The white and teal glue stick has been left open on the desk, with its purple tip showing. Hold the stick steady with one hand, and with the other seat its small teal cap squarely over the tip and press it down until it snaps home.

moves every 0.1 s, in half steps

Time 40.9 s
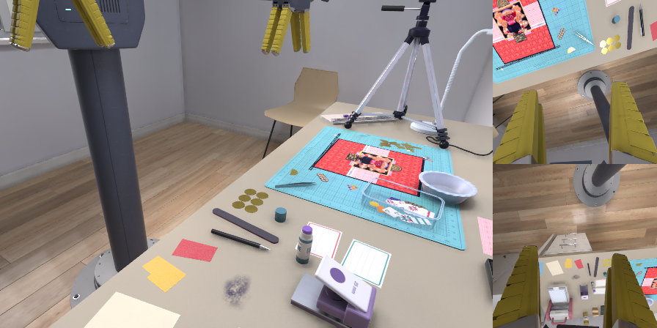C527 R423516387500600500566500575111e353468338 L530520445500600500434500425110e548474529

hold
R507504497502504498500 L498502498
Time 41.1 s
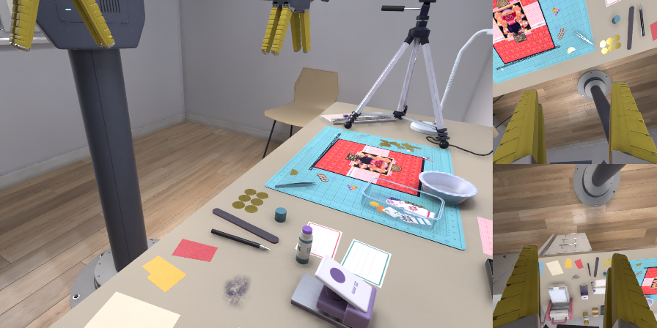C527 R423516387500600500566500575111e353468338 L530520445500600500434500425110e548474529

R515512495507510495496 L499508494498502500497
R531524489516524491500 L500516484496506499500
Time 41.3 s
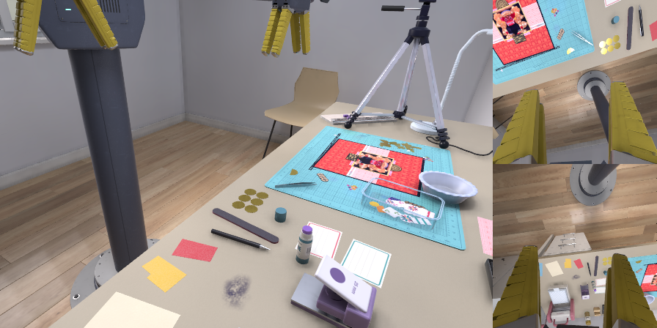C527 R425518387502600504570496572109e353470338 L530521444500600499433499426107e548474528

R551536483523536487492 L499524475497508497495
R566546478531546482500 L497534467495512497500
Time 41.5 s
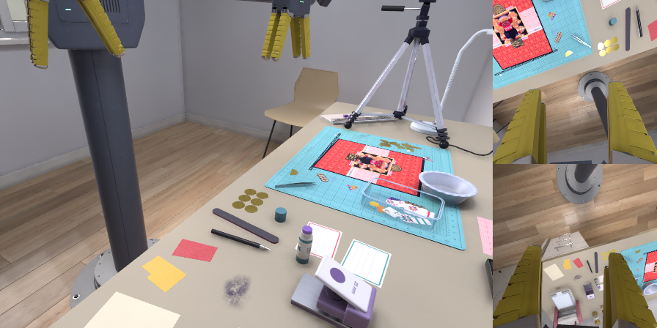C527 R431522385508599512579486560103e352477338 L530523441501600498431499428103e548476527

R575552476535552479496 L495544458493514496496
R578554475535554479500 L496550454491516496500
